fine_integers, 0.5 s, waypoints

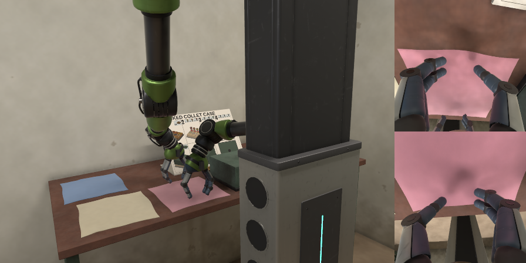R 365 -10 32, 0 0 -100, -1 -100 0, 51, tips 0 -35 145, 12 34 147, -12 34 146. L 561 -12 31, 0 0 -100, 0 -100 0, 51, tips 0 34 146, 12 -34 147, -12 -34 147. Base. Camera -531 481 474, 86 -48 -20, -49 -87 -4
36487,-1016,3177,31391,-108,-58,5148,0,-3491,14500,1151,3371,14687,-1151,3361,14618,56058,-1205,3136,31403,-3,-34,5074,0,3431,14578,1151,-3353,14656,-1151,-3353,14656,0,0,0

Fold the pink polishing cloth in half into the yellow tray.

36479,-998,1624,31394,-107,-35,5143,0,-3445,14507,1151,3361,14694,-1152,3320,14622,56045,-1152,1784,31398,-145,-19,5130,0,3458,14582,1151,-3319,14664,-1152,-3319,14664,-2,-10,-1
